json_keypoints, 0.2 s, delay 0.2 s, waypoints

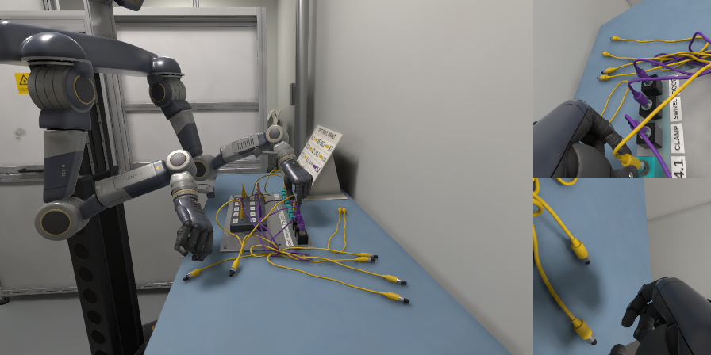R 382 -241 52, -19 -46 -87, 92 -38 0, 10, tips 17 29 107, 18 65 108, 6 43 74, -10 40 66, -21 39 60. L 571 116 74, 3 -2 -100, -74 67 -3, 1, tips 16 -36 124, 17 -58 126, 7 -46 62, -10 -43 56, -22 -41 51. Base. Camera 715 -768 405, -25 93 -26, 97 26 -1
{"right": {"points": [404.7, -186.2, 155.5, 367.9, -235.8, 51.5, 395.7, -247.2, 51.5], "thumb": [17.5, 29.1, 106.8], "index": [17.8, 65.0, 108.0], "middle": [6.1, 43.2, 74.2], "ring": [-9.9, 40.3, 66.2], "little": [-21.5, 39.2, 59.8]}, "left": {"points": [567.6, 117.4, 193.6, 562.8, 122.6, 73.3, 578.8, 108.4, 73.9], "thumb": [15.5, -35.5, 124.0], "index": [16.6, -58.3, 125.7], "middle": [6.5, -45.6, 62.0], "ring": [-9.8, -42.8, 56.0], "little": [-21.6, -41.4, 51.1]}, "base": [0.0, 0.0, 0.000]}

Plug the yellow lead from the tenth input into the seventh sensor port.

{"right": {"points": [405.3, -186.5, 156.5, 368.6, -236.1, 52.5, 396.2, -247.5, 52.4], "thumb": [17.5, 28.9, 106.9], "middle": [6.1, 43.4, 73.5], "ring": [-10.0, 40.4, 66.4], "little": [-20.8, 38.7, 58.3]}, "left": {"points": [566.4, 117.4, 184.2, 561.9, 122.2, 64.0, 576.8, 108.8, 64.6], "thumb": [18.5, -59.0, 114.6], "index": [20.1, -33.8, 114.1], "middle": [6.5, -44.6, 63.0], "ring": [-9.9, -43.1, 55.8], "little": [-21.2, -41.4, 51.1]}, "base": [-0.2, 0.3, 0.000]}
